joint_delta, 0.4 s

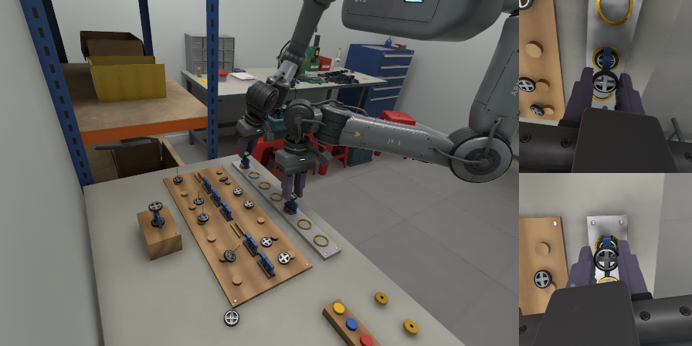R joints -12 30 -38 116 18 -97 108, 286 -232 62, 4 -27 -96, -99 -14 0, 28. L joints 1 11 -54 103 11 -101 -50, 287 24 62, 1 13 -99, -100 6 0, 28. Torso joints 569. Base. Camera 702 441 481, -49 -69 -53, -84 53 9

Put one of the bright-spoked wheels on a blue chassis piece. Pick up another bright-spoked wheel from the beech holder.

R493499501489502515498472 L495503500490500514500472 T498 B500500500
